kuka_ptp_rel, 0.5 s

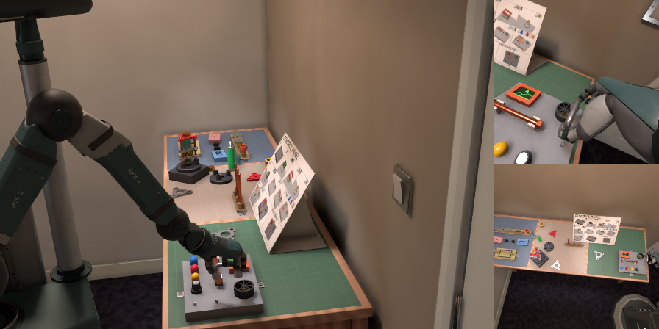R joints -98 28 122 -13 34, -49 538 124, -36 12 -92, 32 95 0, 41, tips 16 9 125, 14 86 125, 7 45 63. Torso joints 656. Base. Camera 1069 148 867, -86 35 -36, 39 92 -4

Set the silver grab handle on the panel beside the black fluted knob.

PTP_REL {A1 -2.49, A2 -1.38, A3 10.11, A4 -8.50, A5 1.39}
GRIP(26.3)
